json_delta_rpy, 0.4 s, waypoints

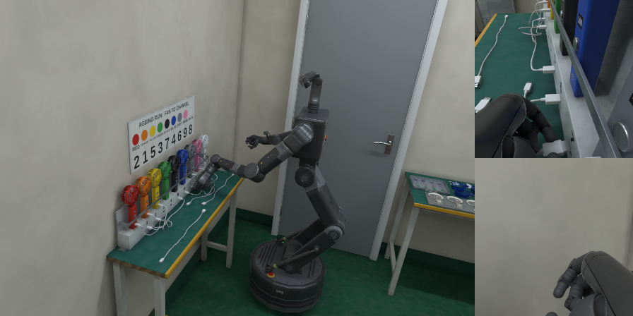R 434 -254 160, 67 33 -66, 66 -67 34, 9, tips 17 30 106, 18 64 108, 7 43 74, -10 41 66, -22 39 59. L 608 280 30, 58 8 -81, 18 -98 4, 4, tips 14 -33 106, 18 -59 109, 7 -45 63, -11 -43 56, -22 -41 51. Base. Camera -181 2003 1023, 27 -89 -38, -95 -31 7

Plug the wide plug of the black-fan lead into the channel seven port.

{"right": {"position": {"x": 1.2, "y": 0.2, "z": -0.5}, "rotation": {"roll": 0.0, "pitch": 0.1, "yaw": 0.0}, "thumb": {"thumb_x": 0.0, "thumb_y": -0.1, "thumb_z": 0.0}, "index": {"index_x": -0.1, "index_y": -0.2, "index_z": 0.0}, "middle": {"middle_x": 0.0, "middle_y": 0.1, "middle_z": 0.2}, "ring": {"ring_x": 0.0, "ring_y": 0.0, "ring_z": 0.1}, "little": {"little_x": 0.5, "little_y": -0.4, "little_z": 0.0}}, "left": {"position": {"x": -2.0, "y": 0.3, "z": 1.5}, "rotation": {"roll": -0.2, "pitch": -0.2, "yaw": -0.2}, "grip": 0.00, "thumb": {"thumb_x": 5.0, "thumb_y": -14.0, "thumb_z": -6.5}, "index": {"index_x": 3.0, "index_y": 14.5, "index_z": -8.4}, "middle": {"middle_x": 0.0, "middle_y": 0.0, "middle_z": 0.2}, "ring": {"ring_x": -0.2, "ring_y": -0.2, "ring_z": -0.2}, "little": {"little_x": 0.0, "little_y": -1.0, "little_z": 0.0}}, "base": {"forward": 0.1, "left": -0.1, "turn_left": 0.0}}
